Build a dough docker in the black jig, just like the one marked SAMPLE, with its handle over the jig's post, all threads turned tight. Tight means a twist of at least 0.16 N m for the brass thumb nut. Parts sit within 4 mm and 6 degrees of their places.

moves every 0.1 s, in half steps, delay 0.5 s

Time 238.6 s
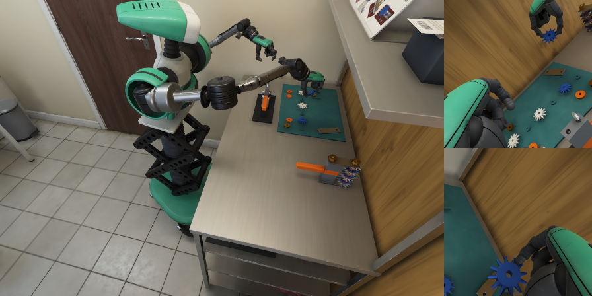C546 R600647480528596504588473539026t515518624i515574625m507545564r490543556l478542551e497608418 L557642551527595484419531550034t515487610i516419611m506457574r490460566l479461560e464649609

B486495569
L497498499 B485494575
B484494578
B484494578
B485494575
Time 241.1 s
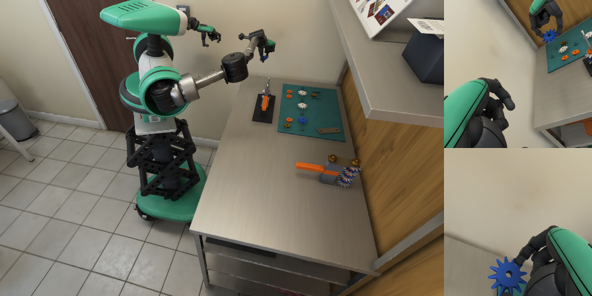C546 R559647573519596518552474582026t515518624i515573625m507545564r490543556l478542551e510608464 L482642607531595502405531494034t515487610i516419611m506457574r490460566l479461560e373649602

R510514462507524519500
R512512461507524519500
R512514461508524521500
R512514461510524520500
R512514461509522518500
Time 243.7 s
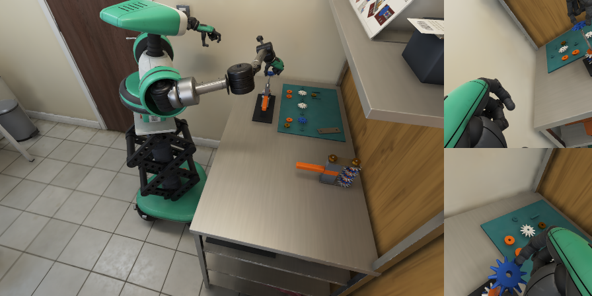C546 R565659548489594531595501530026t515518624i515573625m507545564r490543556l478542551e514609446 L482642607531595502405531494034t515487610i516419611m506457574r490460566l479461560e373649602

R500508500
hold
hold
hold
R500514500
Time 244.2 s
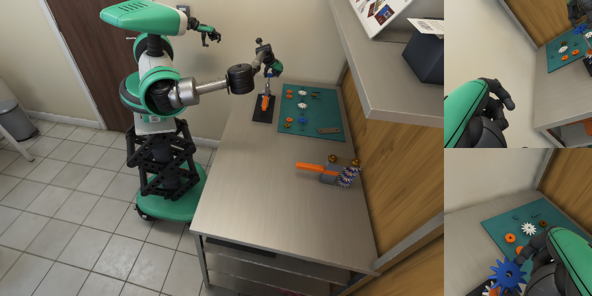C546 R565662548489595531595501530026t515518624i515574625m507545564r490543556l478542551e514611447 L482642607531595502405531494034t515487610i516419611m506457574r490460566l479461560e373649602

R500530500
R500552500
R502564499
R502570499t501507500i501495500
R502562499t500504500i500496500
R500546500t500502500i500499500m500500501r500499501l500499501
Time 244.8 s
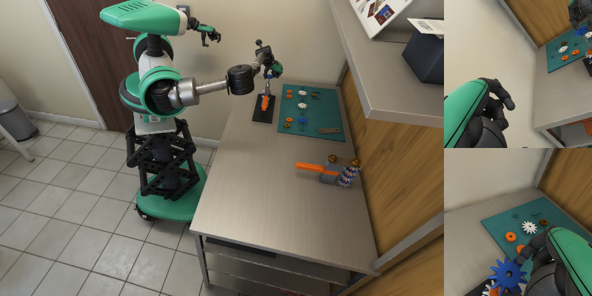C546 R565666548489595531595501530026t515518624i515574625m507545564r490543556l478542551e515612447 L482642607531595502405531494034t515487610i516419611m506457574r490460566l479461560e373649602

R500530500m500499502r500499502l501499502
R500514500m500499503r500499503l501499503
R501508497t500504500
Ri500498500
Rt499505499i500497499
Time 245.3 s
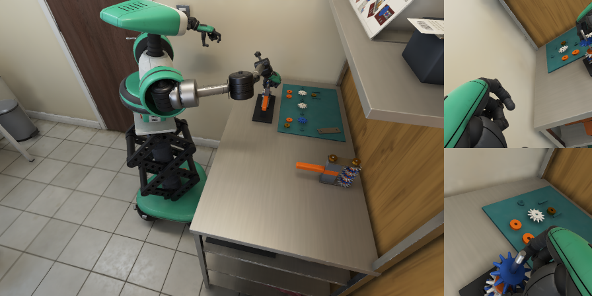C546 R565681549489595531595501530020t515521624i516568625m507545564r490543557l478541551e515619448 L482642607531595502405531494034t515487610i516419611m506457574r490460566l479461560e373649602

R502502499t499506499i500496499m500500499r500500499l500500499
Rt499504500i500498500
Rt500500501i500501500m500501500r500500499l501500500
Rt500499500i500502500m500500501r500500501l500500501
Rt500499500i500502500
Rt500498499i500503500
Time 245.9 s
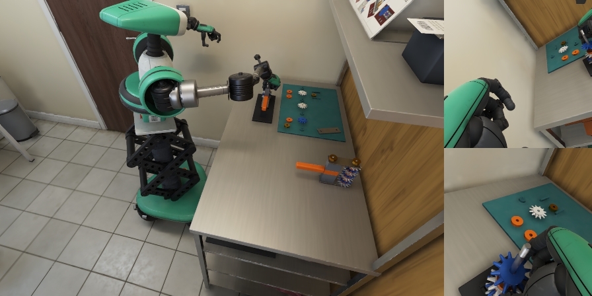C546 R565683549490595530595501530019t516521624i516567624m507544567r490542559l479540554e515620448 L482642607531595502405531494034t515487610i516419611m506457574r490460566l479461560e373649602

Rt500497500i500503501
Rt500492500i500509501m500500502r500499501l501500501
Rt499488500i500512501m500500504r500498503l500500502
Rt499489500m500500505r500498503
Rt499492500i500506500m500500504r500499503l500500502
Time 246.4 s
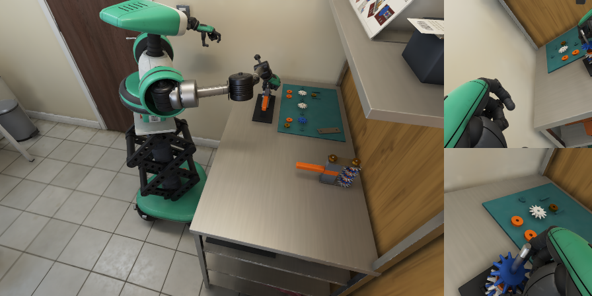C546 R565683549490595530595501530023t516519624i516570625m507544567r490542560l478540554e515620448 L482642607531595502405531494034t515487610i516419611m506457574r490460566l479461560e373649602

Rm500500503r500500502
Rr500500502l500500502
Rt499501500r500500502
hold
Rt499503500l501499501
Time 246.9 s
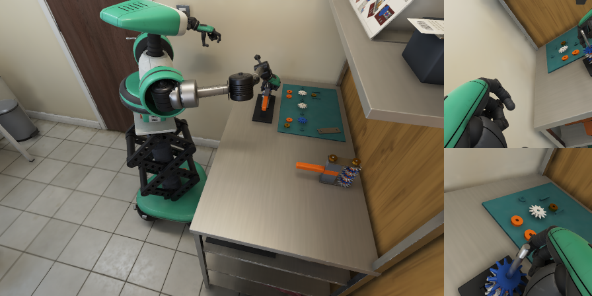C546 R565683548490595530595501530043t515505624i516583626m507544572r490540563l478540557e515620448 L482642607531595502405531494034t515487610i516419611m506457574r490460566l479461560e373649602

Rt499503500
Rt499503499
R499492498t499503499
R499474498
R501450497t500502500
R497424493499500498500e498458486
R494408478t501501501e497450470
R491408453498500496500e495446449
R487422431497500495500e494452432
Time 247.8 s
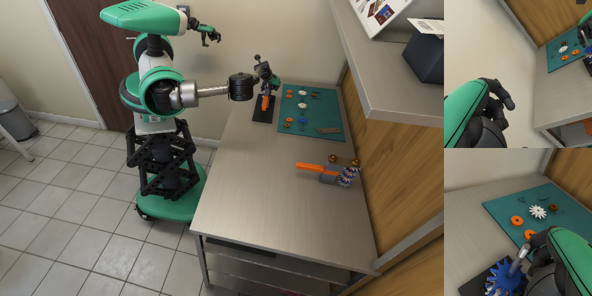C546 R565682548490595530595501530041t514508624i516584626m507544574r490540566l479539559e515619448 L482642607531595502405531494034t515487610i516419611m506457574r490460566l479461560e373649602

R483444410494502492500e489464414
R480466399494502492500
R480476394494502492500
R481484392494502492500
R478488391494500492500
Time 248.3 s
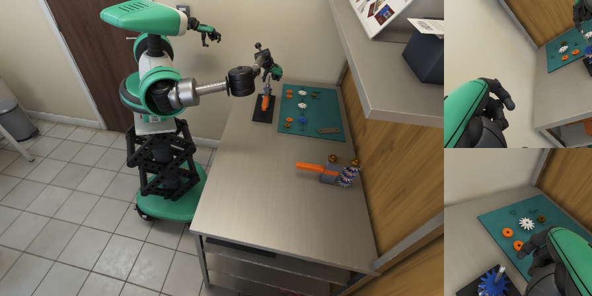C546 R564662542492595530595499530039t515509624i516584626m507544574r490540566l479539559e514607437 L482642607531595502405531494034t515487610i516419611m506457574r490460566l479461560e373649602

R478488391494500492500
R479488392493500490500
R481488392493500490500e446508411
R481488392493500490500
R479486392494500492500
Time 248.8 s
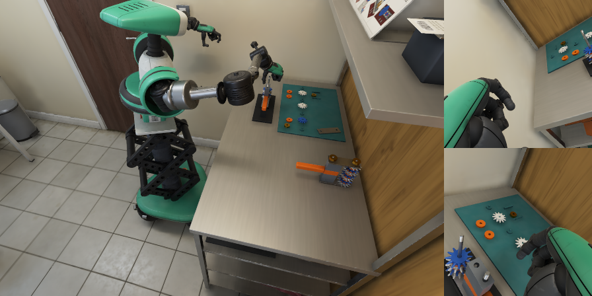C546 R560653515501597526596492528039t515510625i516584626m507544574r490540566l479539559e508604411 L482642607531595502405531494034t515487610i516419611m506457574r490460566l479461560e373650602

R478488391494500492500
R480486390494502492500
R481486392493500490500
R481488392493500490500
R481488392493500490500
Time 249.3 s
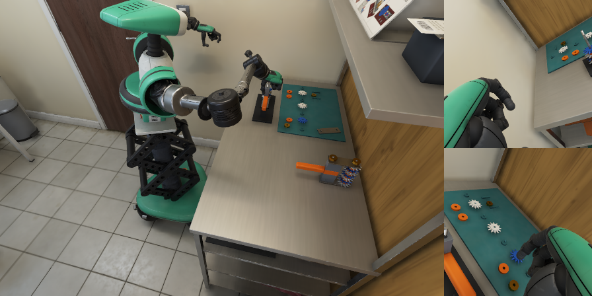C546 R555650487510597521595484528039t515510625i516584626m507544574r490540566l479539559e494608387 L482642607531595502405531494034t515487610i516419611m506457574r490460566l479461560e373649602

R482486393494500492500
R482486393494500492500e409562473
R480486394493500490500e412564483
R480488399496500491500e416560492
R482490409495500494500e433546499
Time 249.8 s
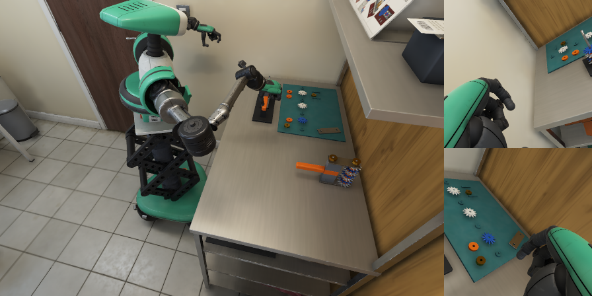C546 R550646458519597516593477528039t515510625i516584626m507544574r490540566l479539559e471622370 L482642607531595502405531494034t515487610i516419611m506457574r490460566l479461560e373649602

R488492428495500494500
R493492454
R498496479
R499498494500500500500
R500500500
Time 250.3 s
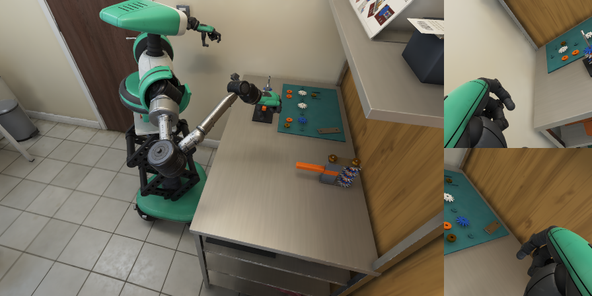C546 R545643430527596512591471529039t515510625i516584626m507544574r490540566l479539559e449637366 L482642607531595502405531494034t515487610i516419611m506457574r490460566l479461560e373650602

hold
R500498500 L500498500
Re505506502 Le504504503
R500498500e510516502 L500498500e507512505
Re514524502 L500498500e513520509
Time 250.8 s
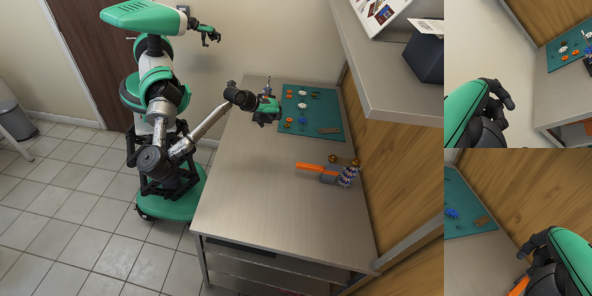C546 R544642422529595510590469530039t515510625i516584626m507544574r490540566l479539559e445640366 L482642607531595502405531494034t515487610i516419611m506457574r490460566l479461560e373650602

Re519530502 Le517524512
Re523534502 L500498500e518526514
Re524534504 Le520528515
Re524534504 Le520526515
R498498501e523528502 L500498500e520522513
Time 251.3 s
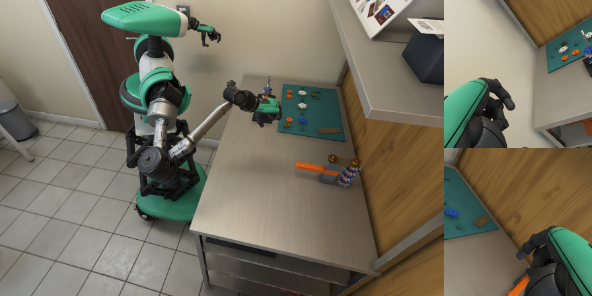C546 R544642422529595510590469530039t515510625i516584626m507544574r490540566l479539559e446642367 L482641607531595502405531494034t515487610i516419611m506457574r490460566l479461560e375652603

Re519524502 Le515518513
R500502500 L500500500
Re507510501
L497498499
hold
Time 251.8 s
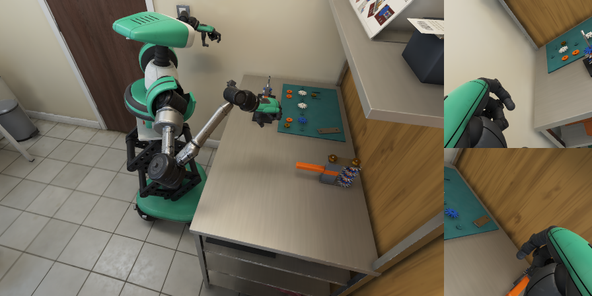C546 R544641422529595510590469530039t515510625i516584626m507544574r490540566l479539559e452651367 L482642607531595502405531494034t515487610i516419611m506457574r490460566l479461560e380658606

R500498500
hold
hold
B501500496
B503501485
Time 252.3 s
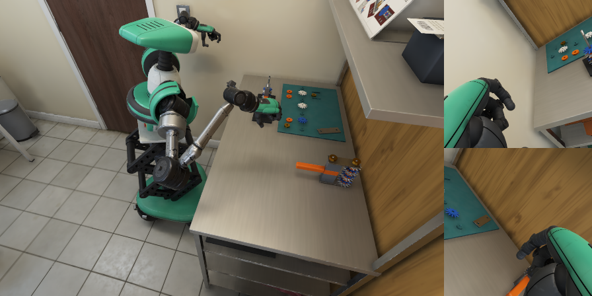C546 R544642422529595510590469530039t515510625i516584626m507544574r490540566l479539559e454653368 L482641607531595502405531494034t515487610i516419611m506457574r490460566l479461560e381660607

B506502471
B509503458
B512504447
B514504437
B515504429
B516504424
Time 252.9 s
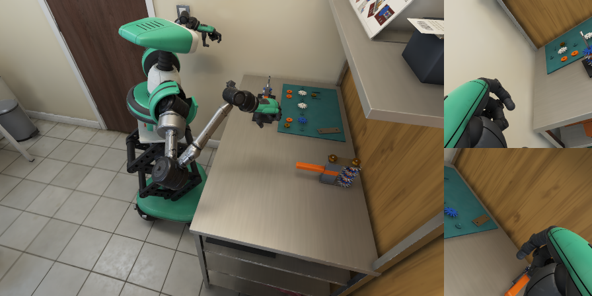C546 R542641419530595509591469527039t515510625i516584626m507544574r490540566l479539559e450653367 L486641605531595501405532497034t515487610i516419611m506457574r490460566l479461560e387660609

B517505422
B517505422
B516504425
R500500500 B515504431
B513504439
